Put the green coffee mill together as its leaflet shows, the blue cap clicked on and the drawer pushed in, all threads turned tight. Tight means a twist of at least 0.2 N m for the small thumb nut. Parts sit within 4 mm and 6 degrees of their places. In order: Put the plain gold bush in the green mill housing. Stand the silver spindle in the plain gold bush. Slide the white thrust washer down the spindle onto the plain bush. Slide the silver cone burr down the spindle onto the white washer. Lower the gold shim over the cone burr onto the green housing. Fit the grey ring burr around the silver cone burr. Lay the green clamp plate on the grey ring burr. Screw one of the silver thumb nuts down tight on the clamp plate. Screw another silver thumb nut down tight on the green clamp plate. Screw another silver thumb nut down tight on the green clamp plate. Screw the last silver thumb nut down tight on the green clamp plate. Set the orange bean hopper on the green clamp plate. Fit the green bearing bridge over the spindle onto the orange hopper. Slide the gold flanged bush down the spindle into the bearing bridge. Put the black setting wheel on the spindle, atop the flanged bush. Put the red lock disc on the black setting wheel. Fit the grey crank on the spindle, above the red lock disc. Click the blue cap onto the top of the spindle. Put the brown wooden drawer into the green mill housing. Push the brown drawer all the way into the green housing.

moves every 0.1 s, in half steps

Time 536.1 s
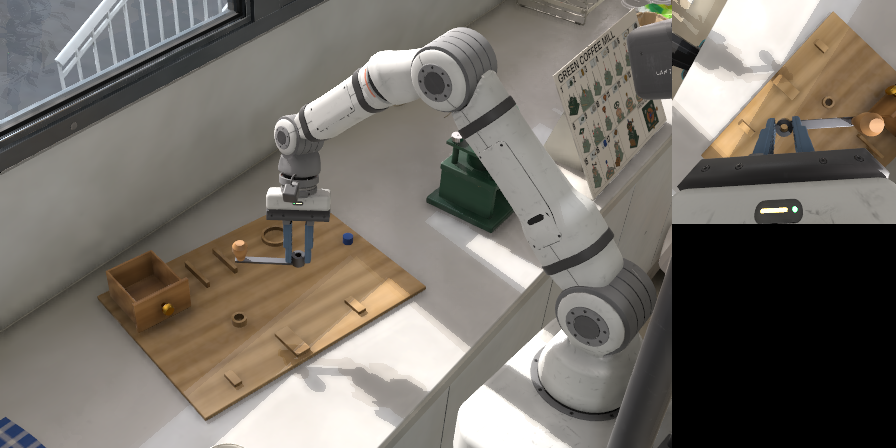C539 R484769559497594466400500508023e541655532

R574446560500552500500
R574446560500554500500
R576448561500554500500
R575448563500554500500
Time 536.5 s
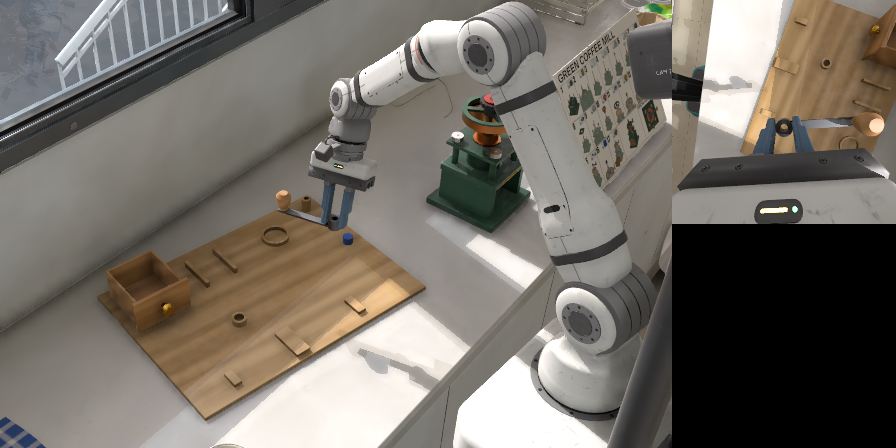C539 R500758571484594469411500546023e557646532

R577450564501554498500
R577452564501554498500
R579454565500552500500
R580454567500552500500
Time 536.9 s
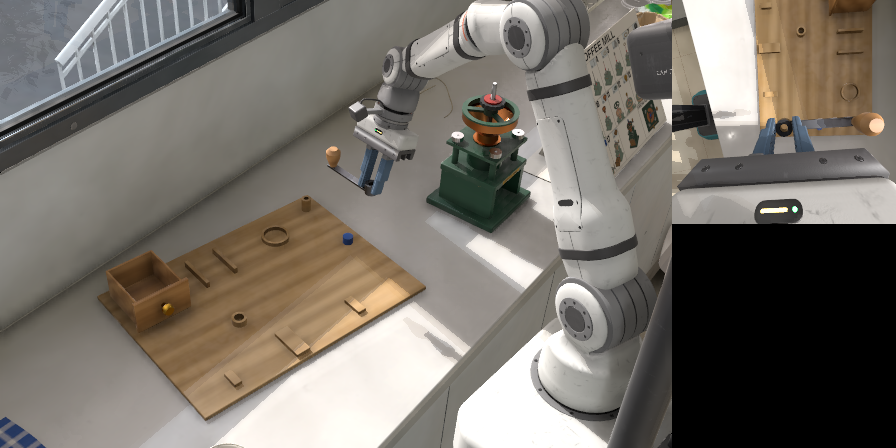C539 R517748585474594478435500576023e570640531

R580456567500552500500
R581458566501552498500
R582458567503552499500
R583460569503552499500
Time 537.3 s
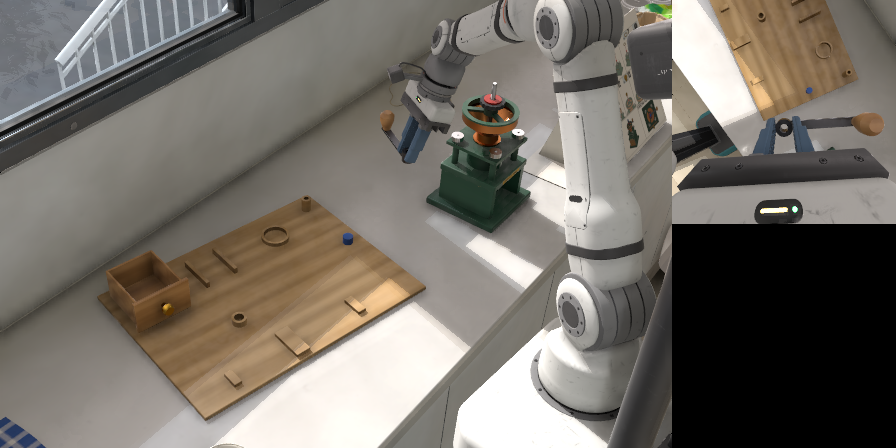C539 R534739599467594489469500595023e580636530

R583460569500552500500
R583462569500552500500
R583464569501552498500
R586464569501552498500
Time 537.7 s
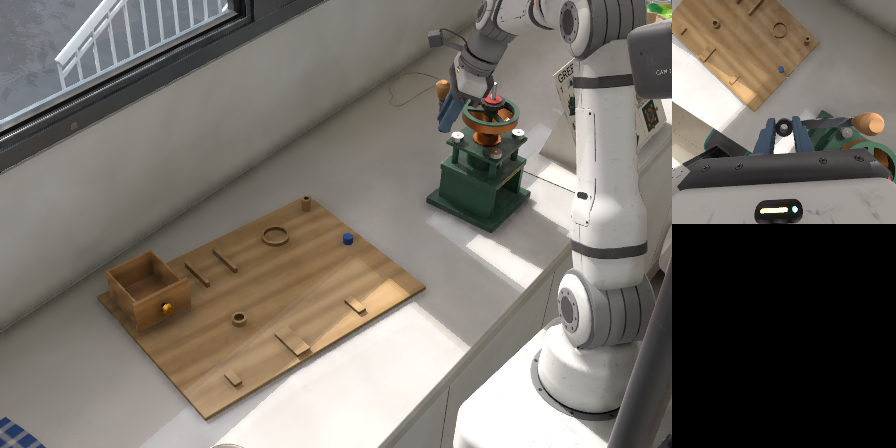C539 R551731614466594502507501600023e588635530

R585464570503552499500
R585464570503554499500
R584466568501554498500
R574476565501550498500
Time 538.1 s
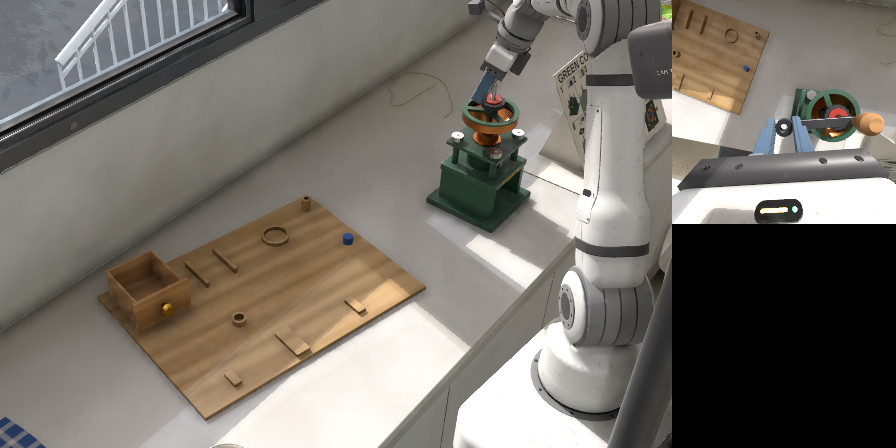C539 R569723628469594515544501590023e593636532

R561490564501542498500
R549504565501524498500
R540514565
R529516552
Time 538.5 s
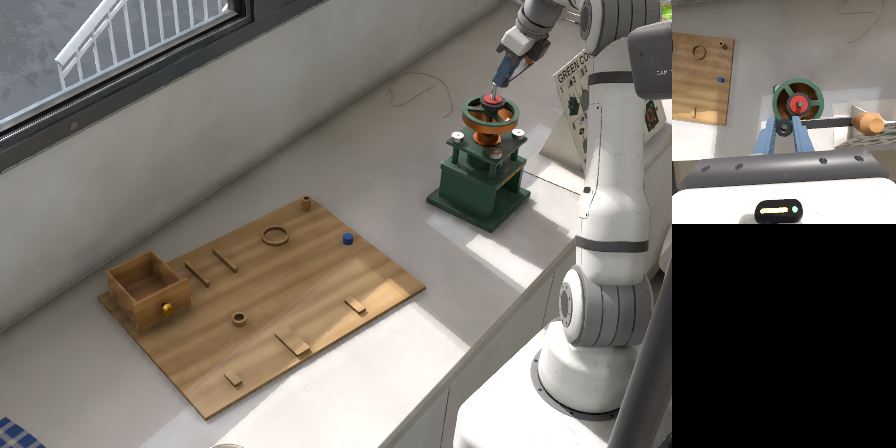C539 R581723642473594520561500579023e596641541

R514514533502500501500
R505506516
R502502508
R503502504
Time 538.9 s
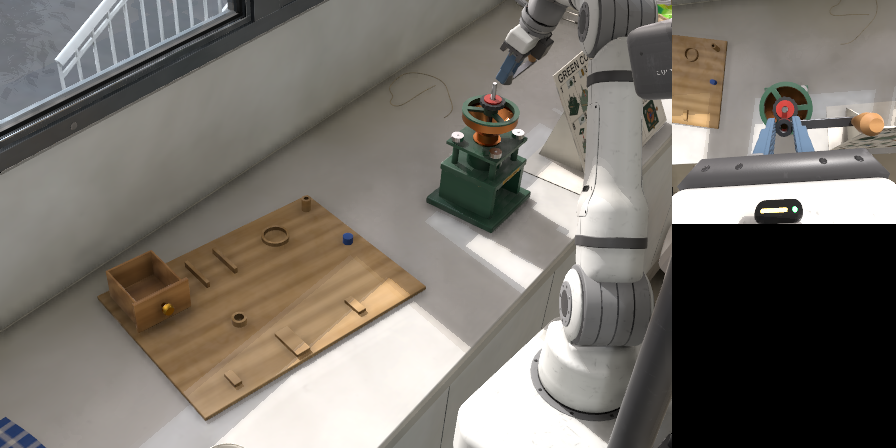C539 R583725647473594521561500579023e597644545

hold
hold
hold
R500498500
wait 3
R499500502
R495500504
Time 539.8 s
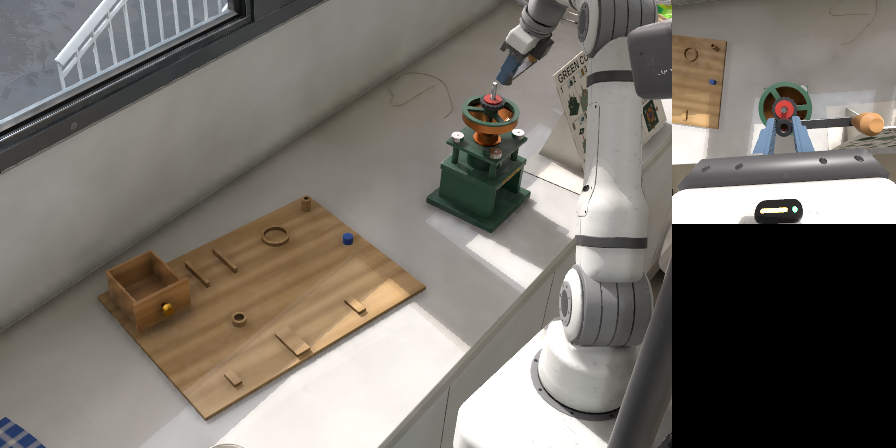C539 R583725647473594521561500579023e597644545

R492502507
R490502506
R490502506
R490500506
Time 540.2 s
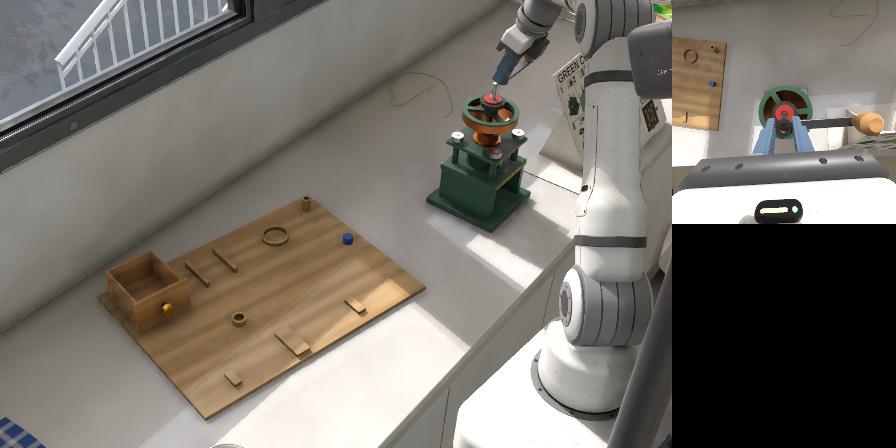C539 R581726648473594521561500579023e597645547

R492502507
R492502507
R492502507
R492502507
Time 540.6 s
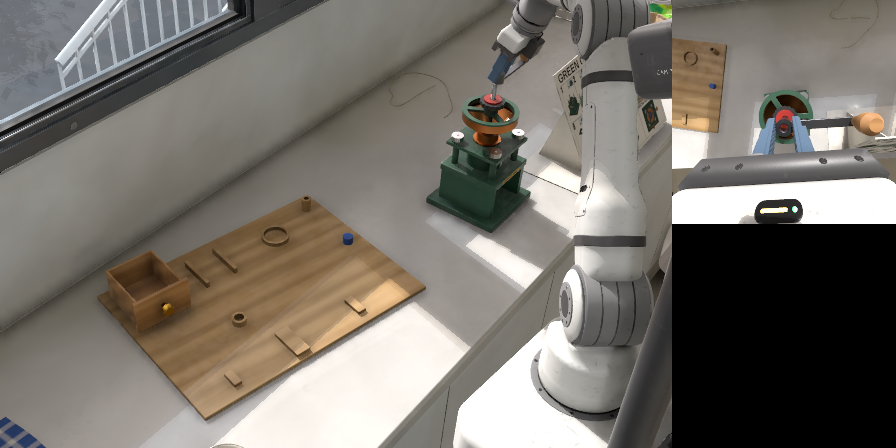C539 R579727650473594521561500579023e596646548

R493504505
R496508503
R500510500
R501510498
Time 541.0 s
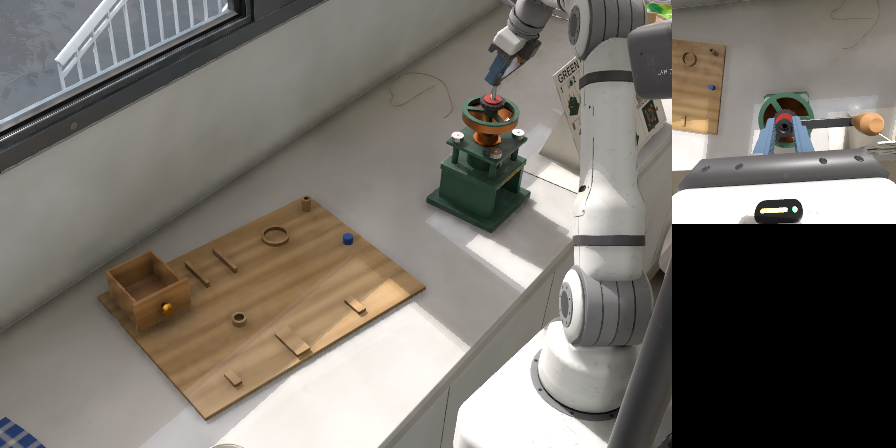C539 R578728651473594521561500579023e595647549

R500508500
R500504500
R500502500
hold
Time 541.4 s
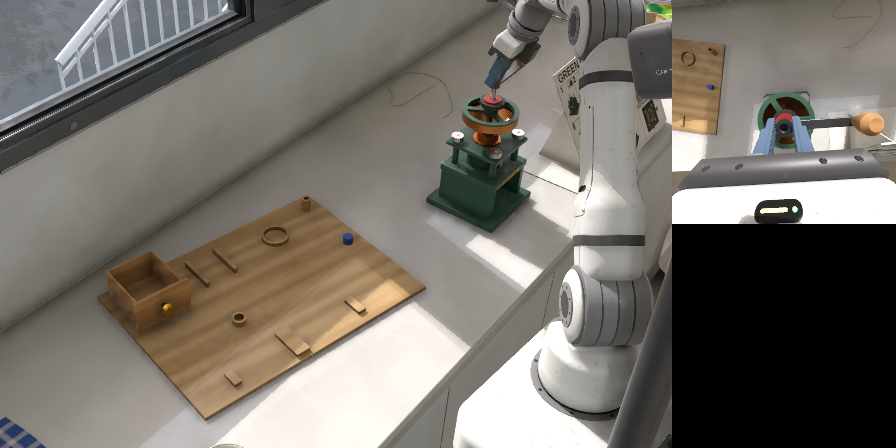C539 R578730650473594521561500579023e595647549

R500500500
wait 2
R502508501
R502516501
R500526500
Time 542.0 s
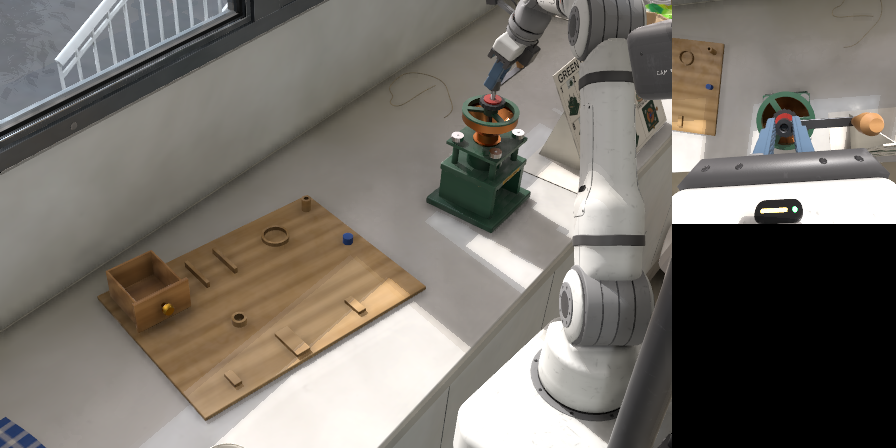C539 R578732651473594521561500579023e595648550

R501528498
R501524498
R500516500
R500508500
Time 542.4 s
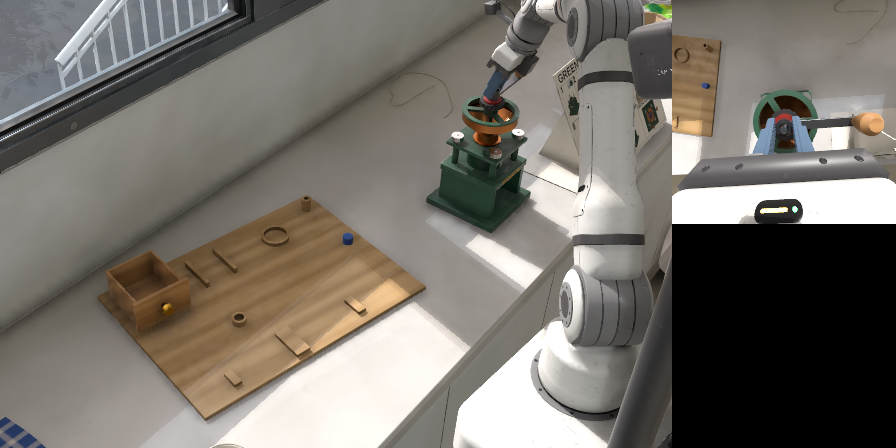C539 R578737651473594521561500579023e595649551

R500504500500500500510
R500502500500500500508
R500502500
hold
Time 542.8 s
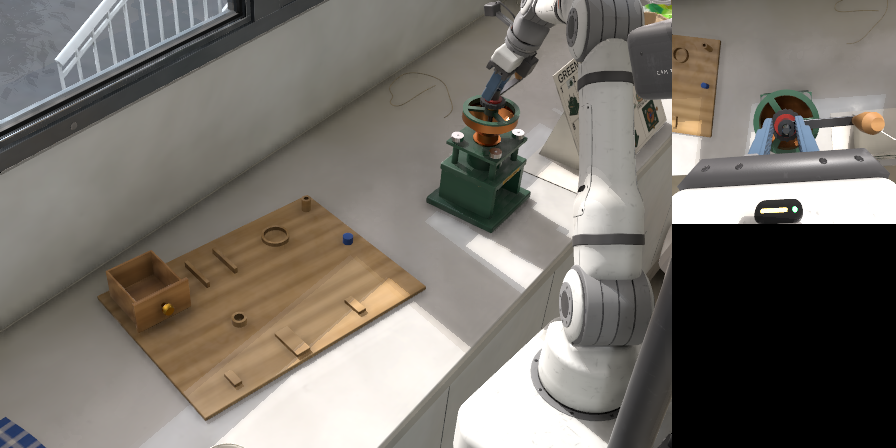C539 R578737651473594521561500579031e595649551

hold
hold
R502488496
R506472494
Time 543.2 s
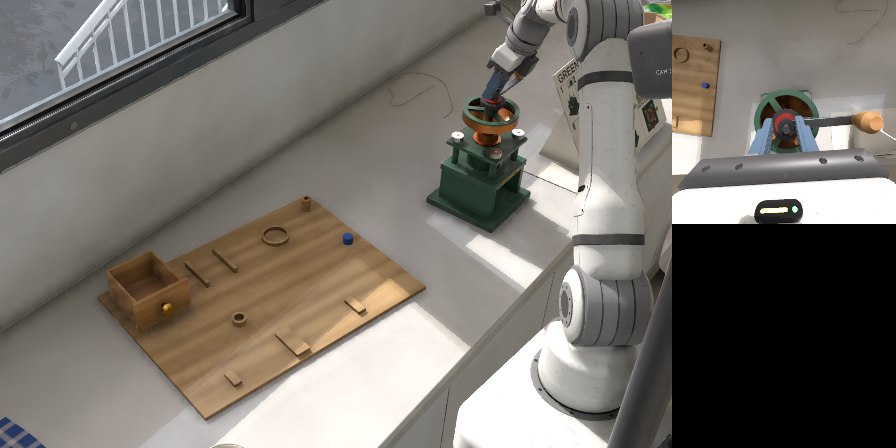C539 R578736650473594521561500579031e595649551

R511446488
R509434480500498500507
R476470469502488501500
R436522459502478501500
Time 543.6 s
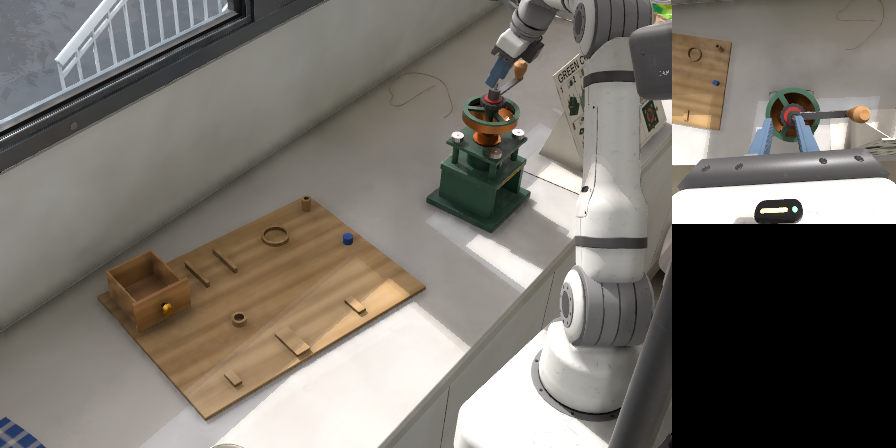C539 R576728645471594520556500583036e596644545

R414558456501474503500
R412566457501474503500
R414568457503474504500
R413568458502474505500
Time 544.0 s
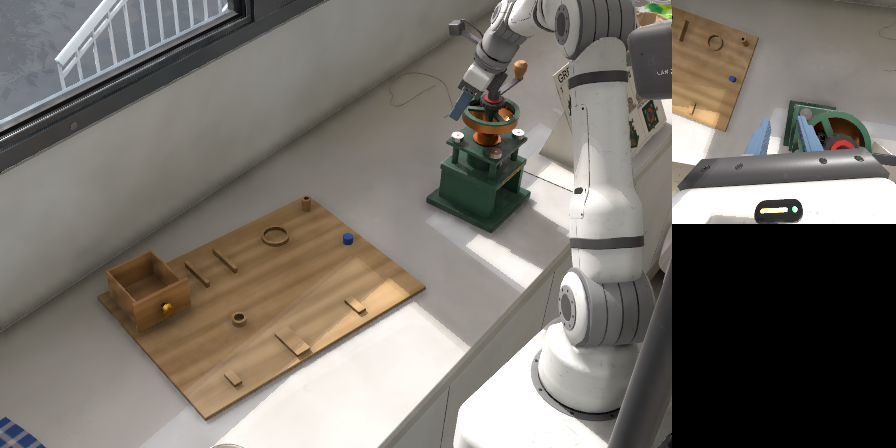C539 R558742636466593515540499592038e589644545

R413568458500474504500
R415568459500476504500
R414568456500476504500
R414568457500474504500
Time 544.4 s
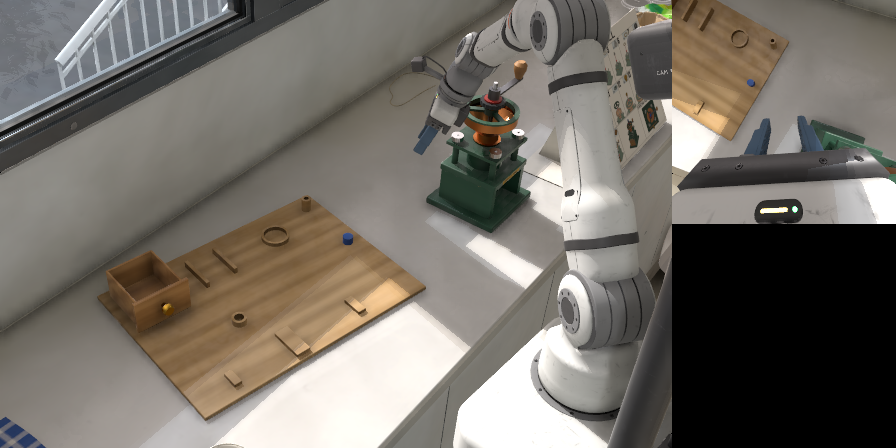C539 R539756627461592509523500597038e582648548

R415566459503474504500
R416568457503476504500
R414568456500476504500
R416568457500474504500
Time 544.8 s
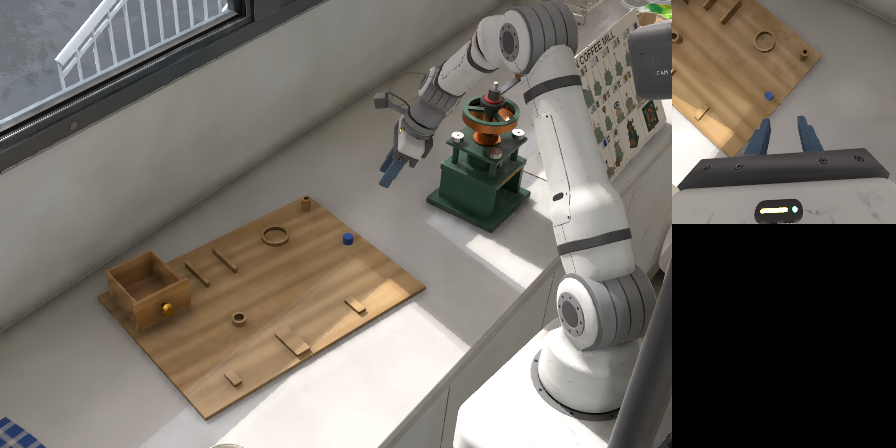C539 R521771619458591502504500600038e572654552

R421574460500474504500
R429578464500478504500
R441578471499486502500
R455572478
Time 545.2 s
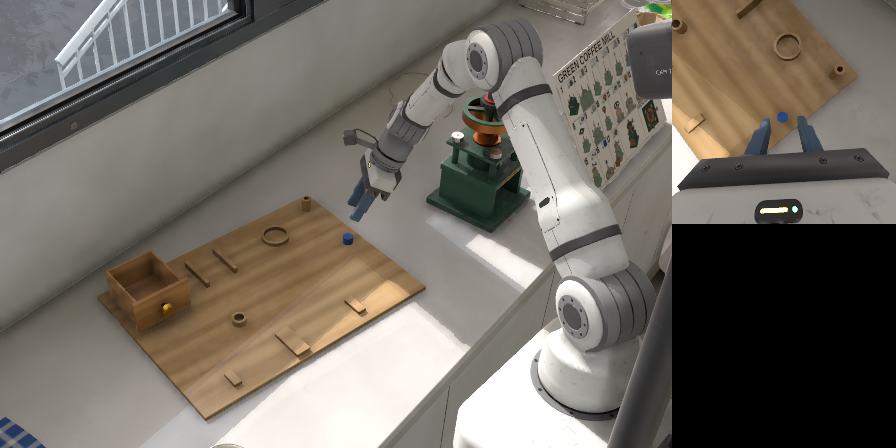C539 R507787612457590496491500600038e562664557

R472556485
R486536492
R494520499
R496510498
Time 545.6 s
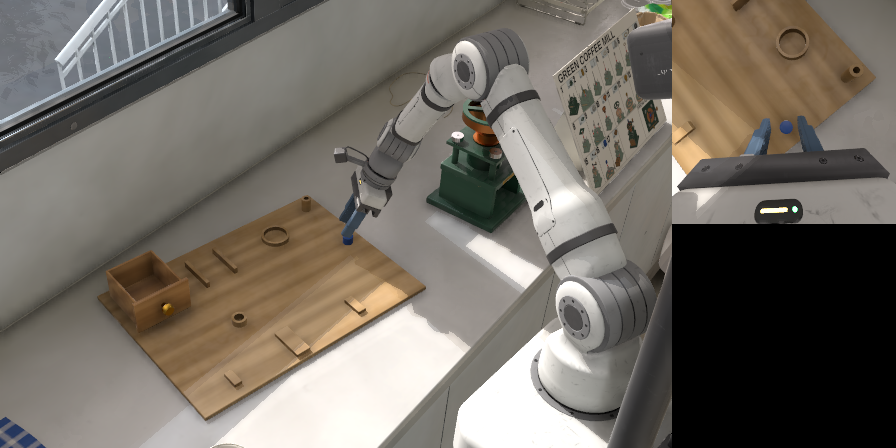C539 R504794610457590496491500600038e557670559

R498504499
hold
hold
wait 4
R502506501
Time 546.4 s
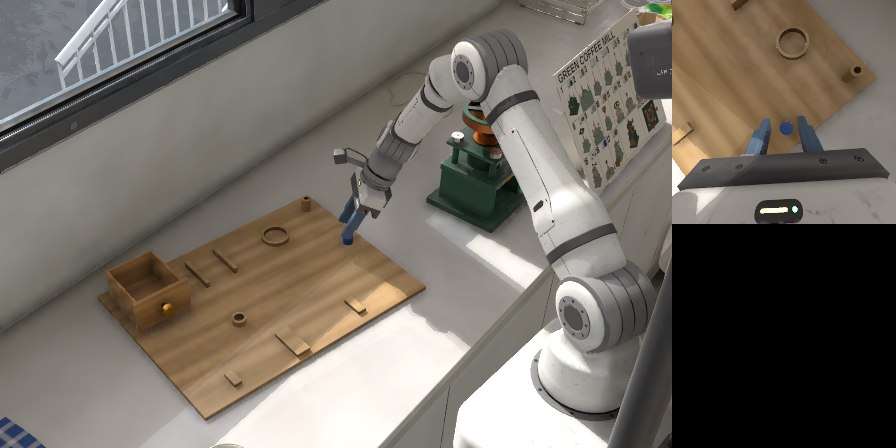C539 R504795610457590496491500600038e557670560

R503514504
R503524504
R503528504
R502524501
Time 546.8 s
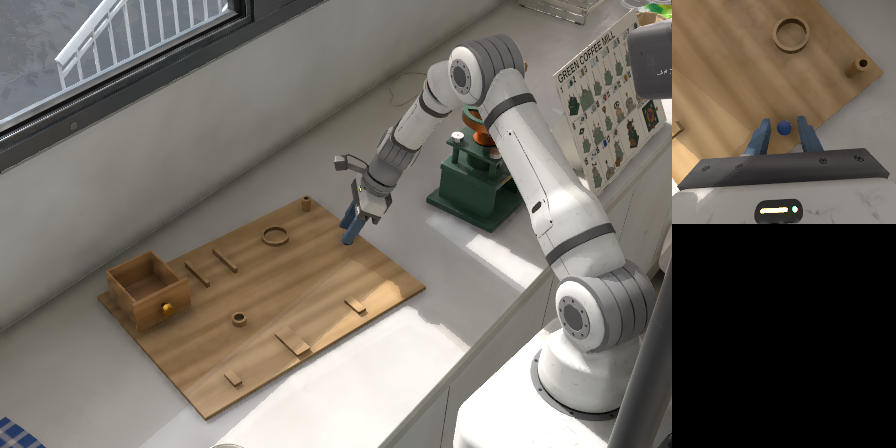C539 R505800611457590496491500600038e557673562

R500516500
R501508498
R501504498
hold
hold
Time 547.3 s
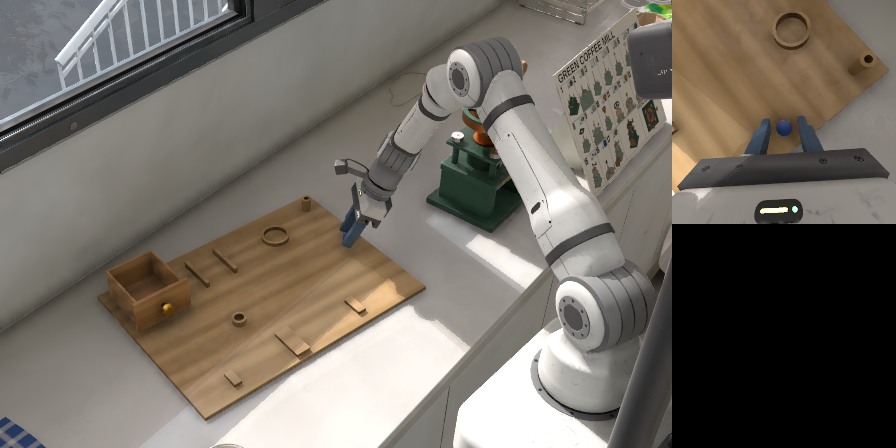C539 R505802611457590496491500600038e556675562

R500500500499500502462
hold
hold
hold
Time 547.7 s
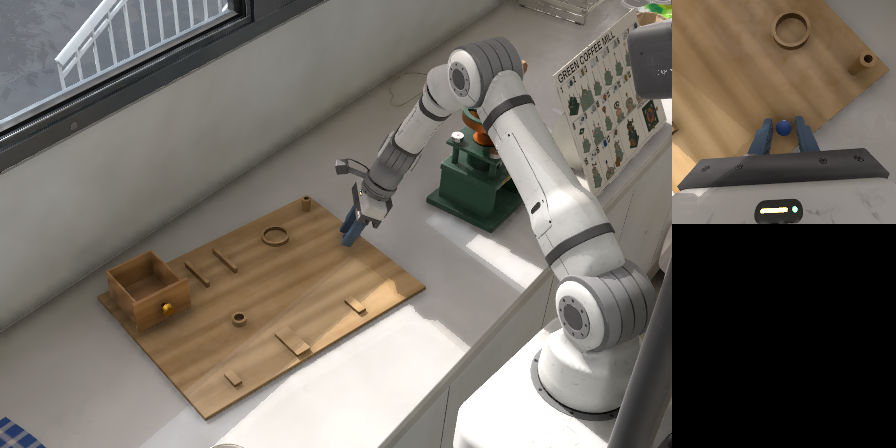C539 R505802611456590496491500600028e556675563

hold
hold
hold
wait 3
R500488500
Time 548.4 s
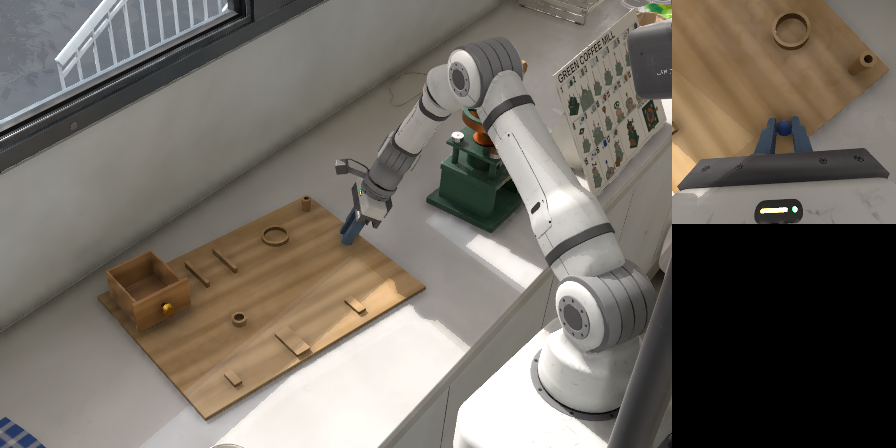C539 R505802611456590496491500600021e556675563

R502474501
R506452501
R515432506
R535422514501502498500
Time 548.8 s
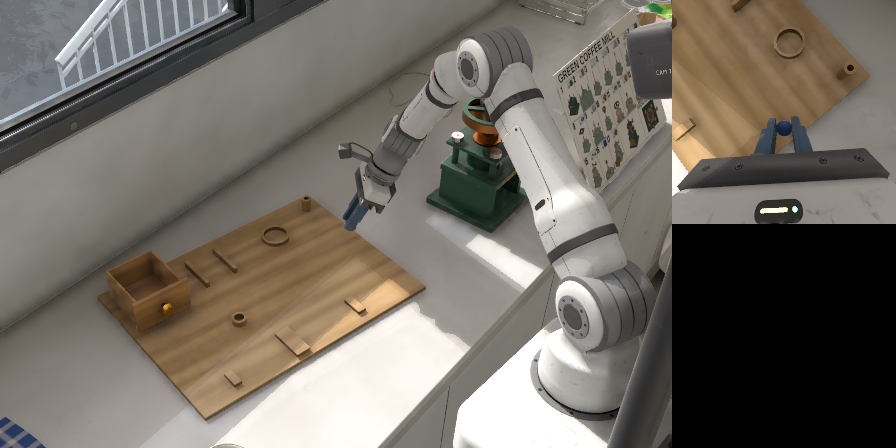C539 R507790612456590496491500600021e559669560

R557420526500504500500
R569424532500504500500
R573428532500504500500
R574430531
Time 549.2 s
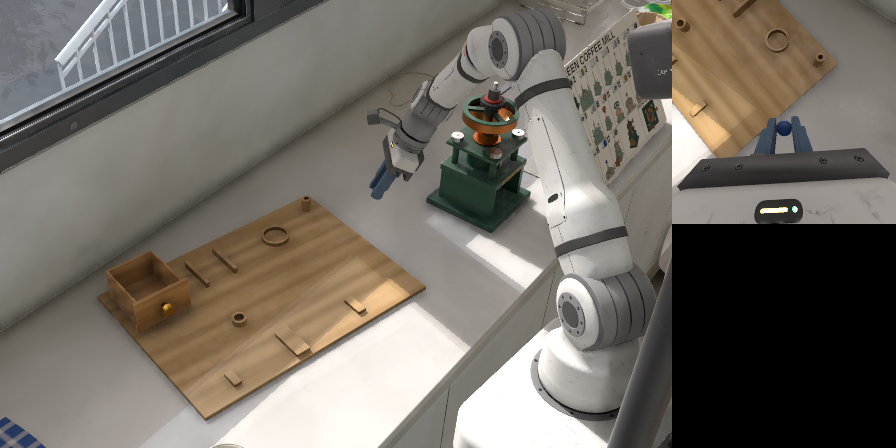C539 R521775618456590498495500600021e569659556

R575428533500504500500
R574428535
R575430533498504499500
R575430533
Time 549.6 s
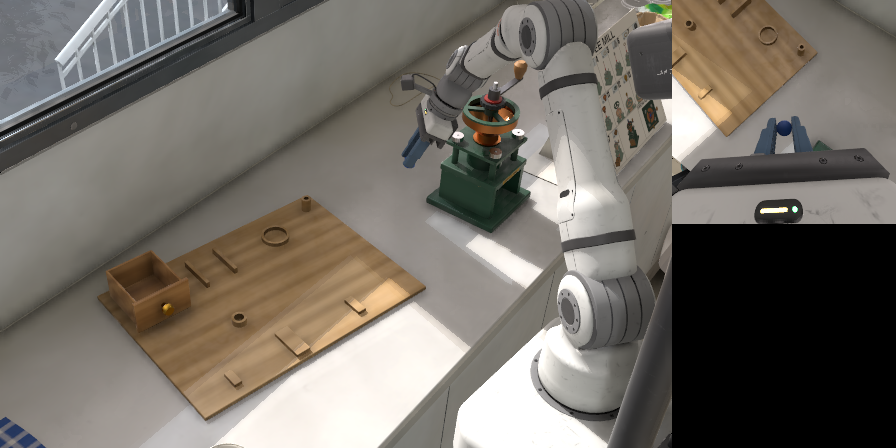C539 R537760625456590499497500600021e579653553

R575428533500504500500
R574428535500504500500
R573430532501504498500
R572430534501504498500
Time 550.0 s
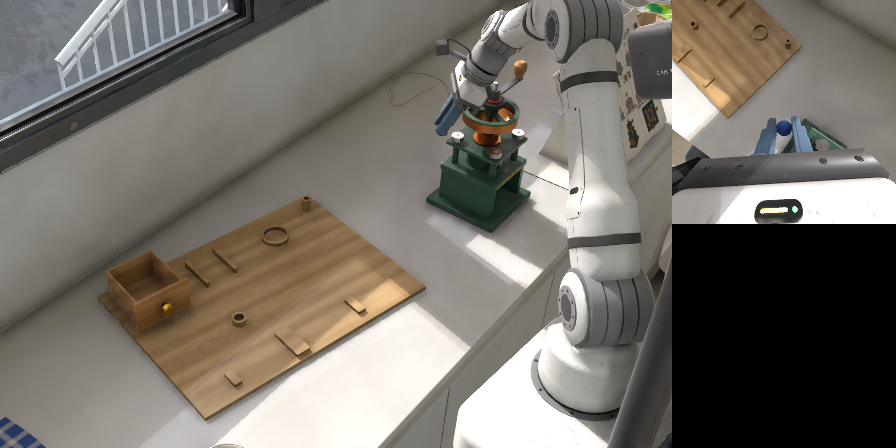C539 R553745632456590500500500600021e588649550

R574428535500504500500
R575428533500504500500
R575430533500504500500
R572432534500504500500
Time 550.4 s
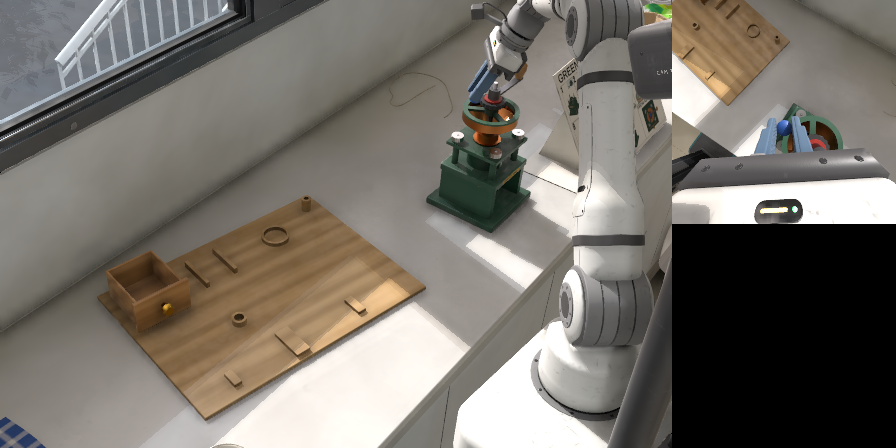C539 R569729639456590502503500600021e595648550

R573438537500504500500
R567462540
R556490539
R536508531
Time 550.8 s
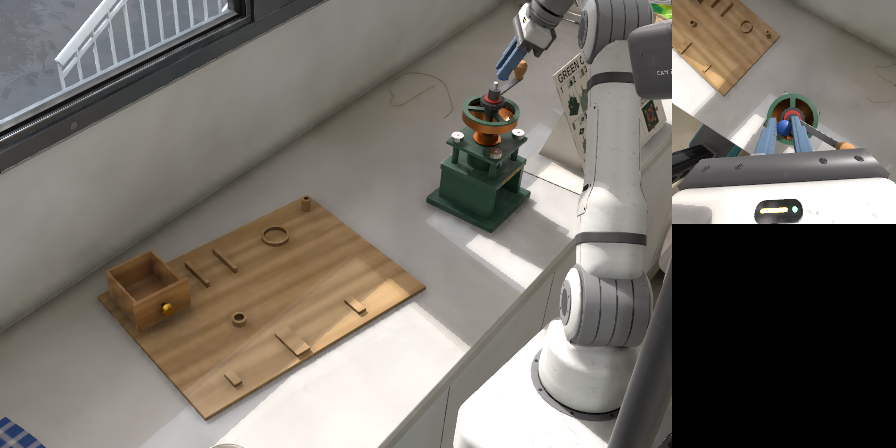C539 R582723647456590502504500600021e601652554

R520514522
R508510511
R503506506
hold
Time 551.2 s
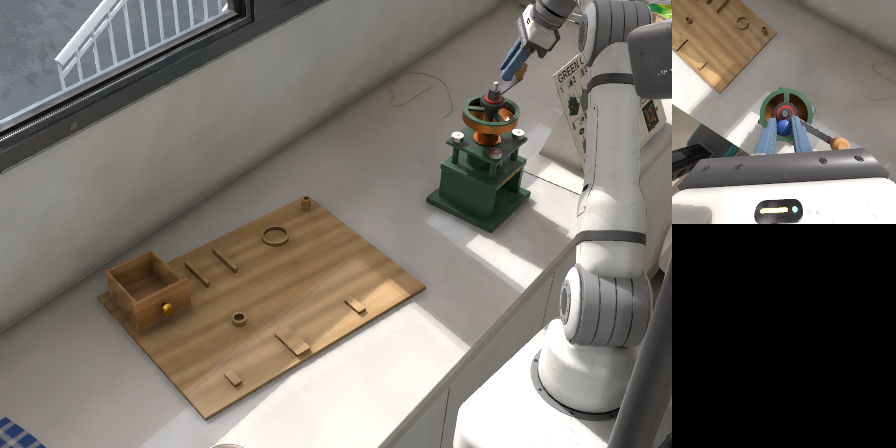C539 R583725650456590502504500600021e602655557

hold
R500500500
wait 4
R498500499
R493502501
R490504502
R488504501
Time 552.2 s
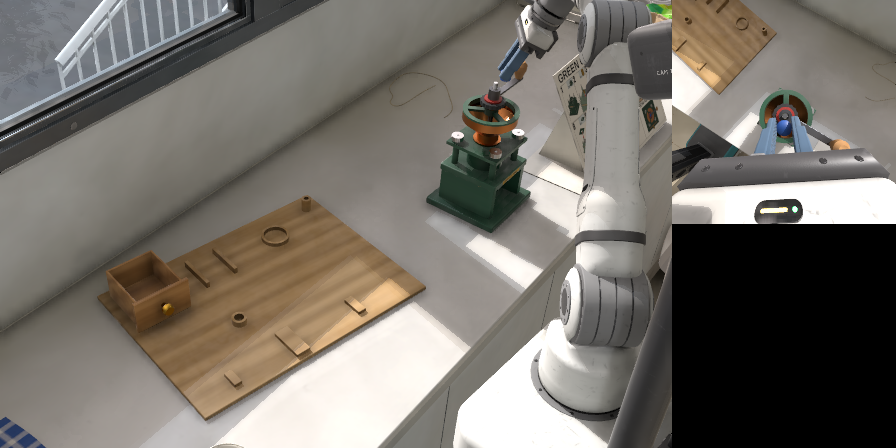C539 R582726650456590502504499600021e601655557

R488504501
R488502501
R488502501
R488502501
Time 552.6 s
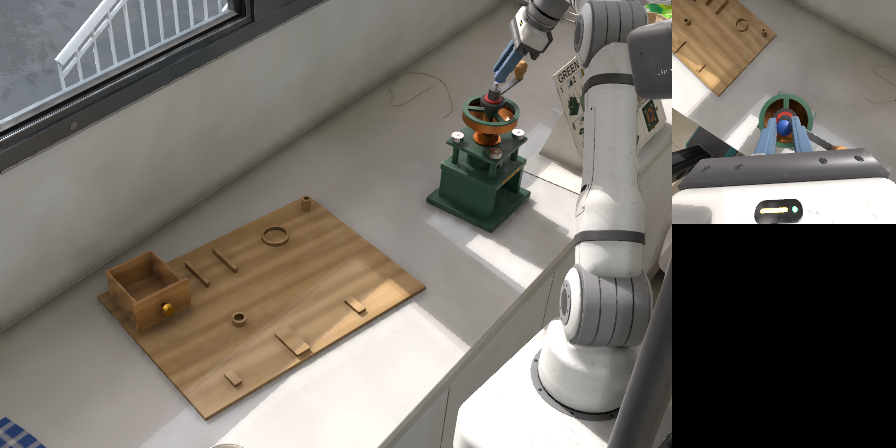C539 R580726650456590502504500600021e600655558

R490504502
R495508502
R497510501
R500510500
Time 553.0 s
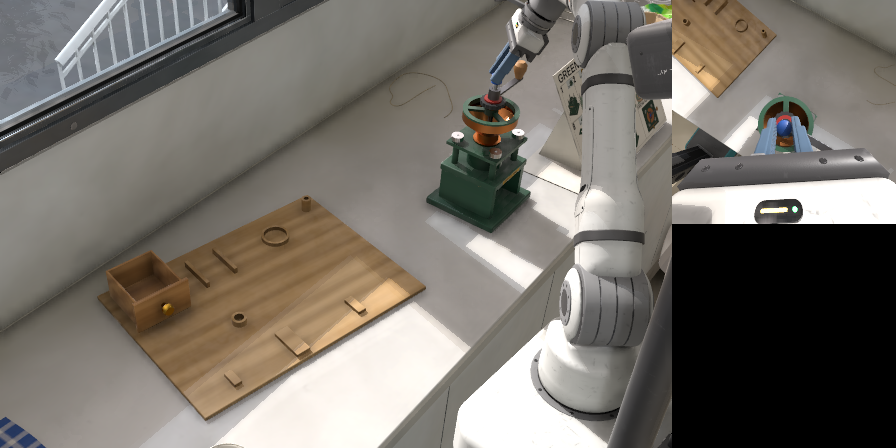C539 R578728650456590502504500600021e600656558

R501510498
R501512498
R500512500
R500510500
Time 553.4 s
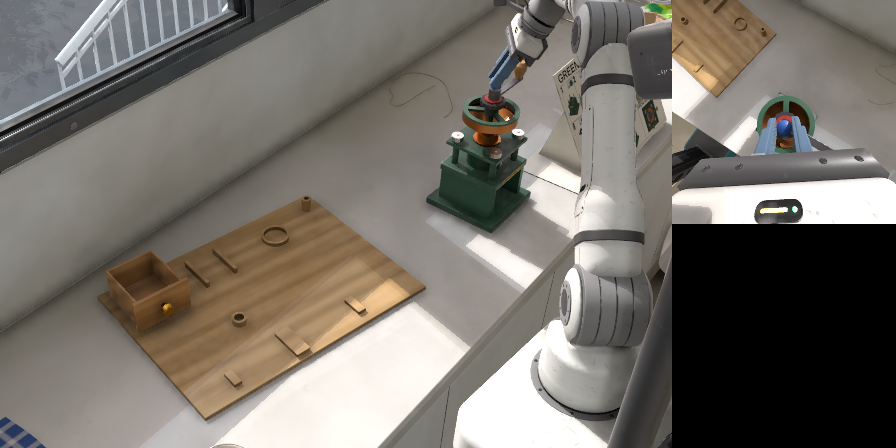C539 R578730650456590502504500600021e600656558

R500508500
R500506500
hold
R500500500
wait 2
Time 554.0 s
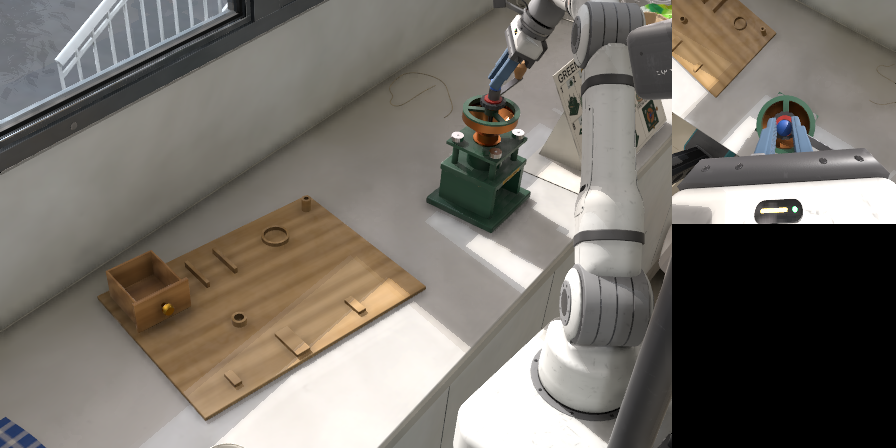C539 R578731650456590502504500600021e600656558

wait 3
R500502500
R500504500
R500508500
R500510500
R500514500
R500516500
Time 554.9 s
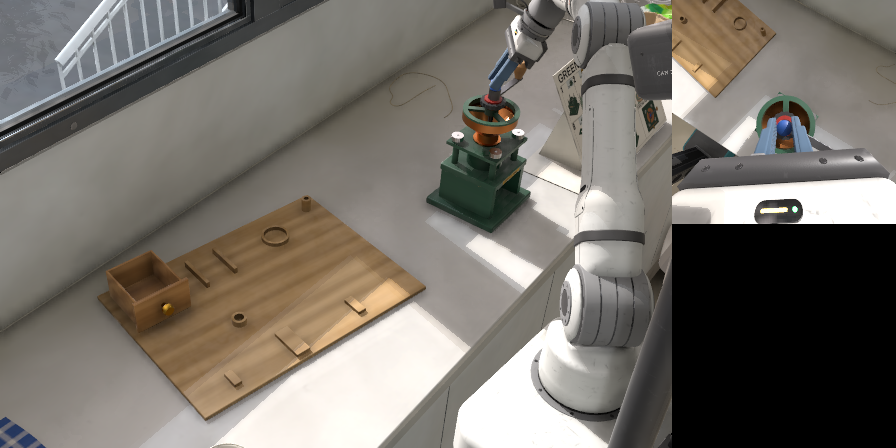C539 R578731650456590503504499600021e600656559

R502516501
hold
R500512500
R500508500
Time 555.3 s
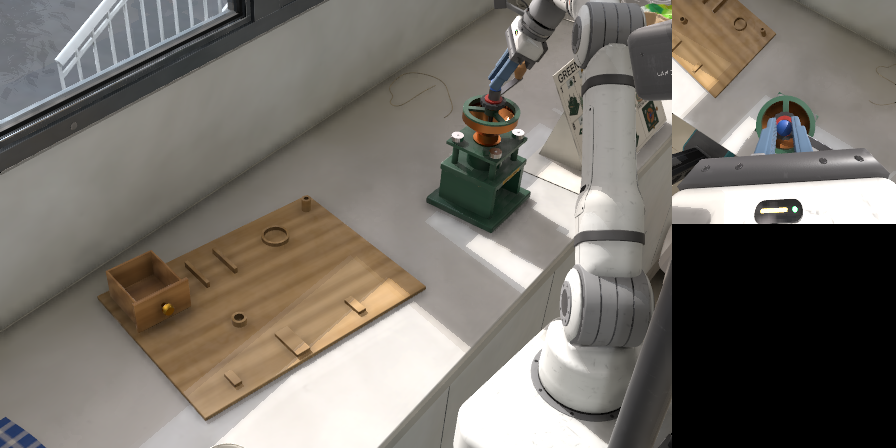C539 R578731650455590503504499600021e600656559

R500506500
R502504501498500499510
R502504501498500499508
hold
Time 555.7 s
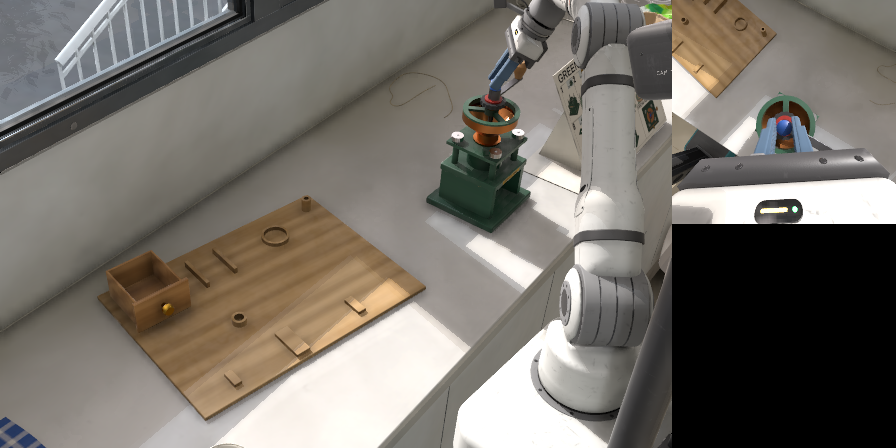C539 R578732650456590502504500600026e600657559

hold
hold
hold
R500498500
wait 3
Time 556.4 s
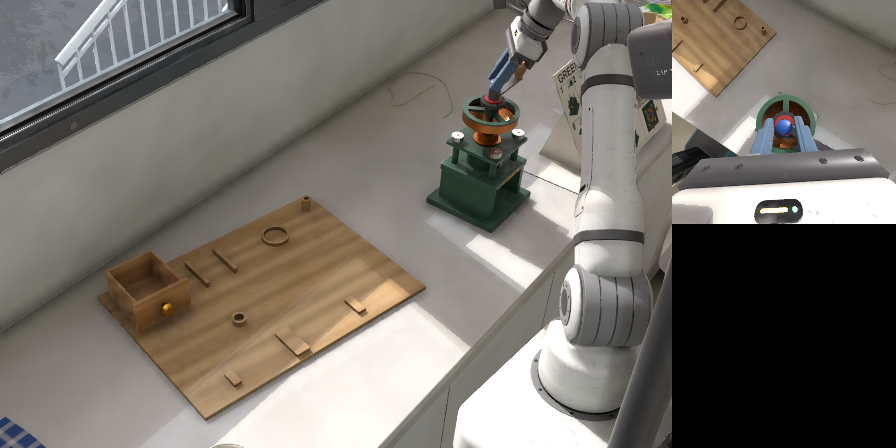C539 R578732650456590502504500600029e600657559

R504490500
R508478498
R501466489503496499500
R487464477508490498540
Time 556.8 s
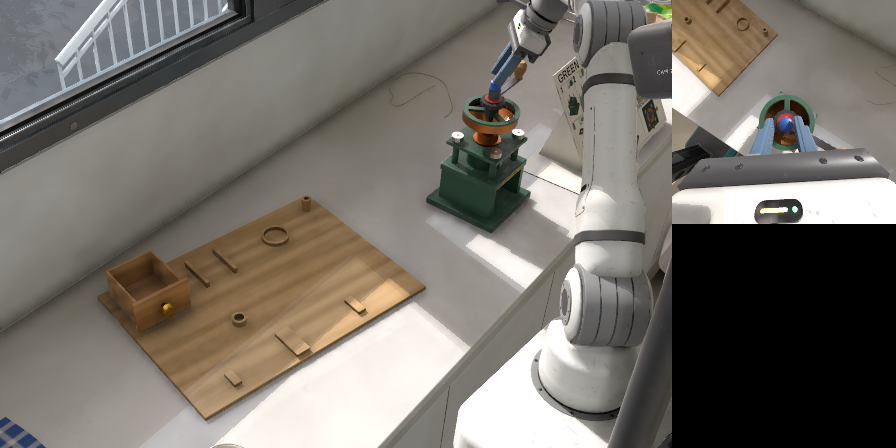C539 R579727649456590502502499600029e600655557

R454484464515478497540
R423510454518468496540
R405526449521464495540
R403526448521466495540
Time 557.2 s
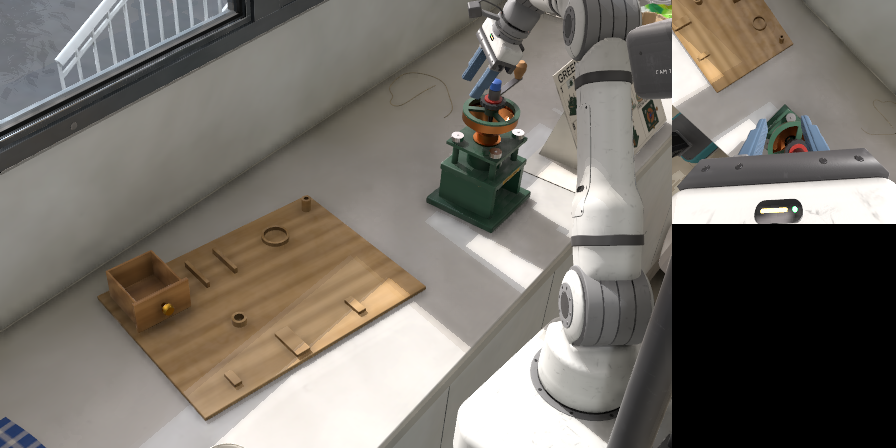C539 R563729640458591505480485597053e594647549

R404524446521466495540
R404526446520466492540
R405528449520464492540
R406526447519464494535
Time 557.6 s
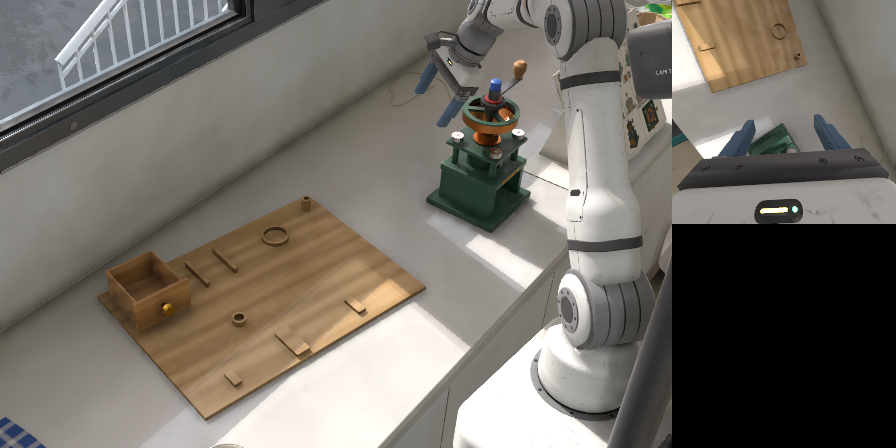C539 R543735629461592509455473585089e585642541

R406526447519466494500
R404526446519466494500
R404526446520464492500
R406526447518464492500
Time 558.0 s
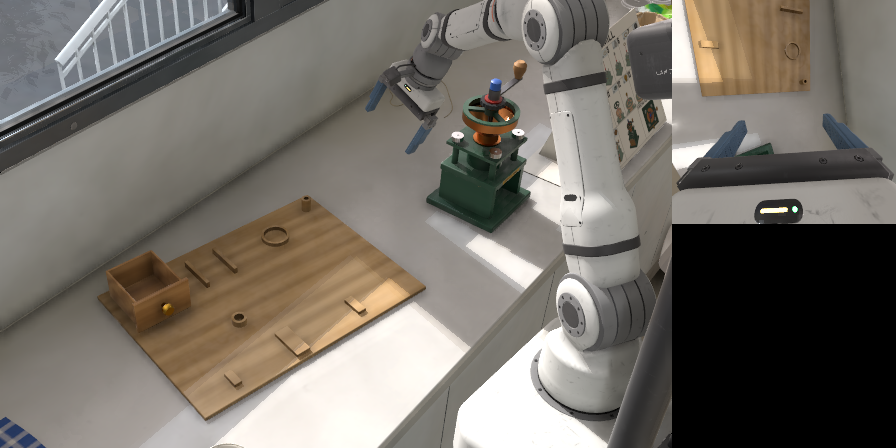C539 R522740618464592512434465567110e576640536

R405524449517466493500
R405526449517466493500
R405526449518466492500
R406526447518464492500
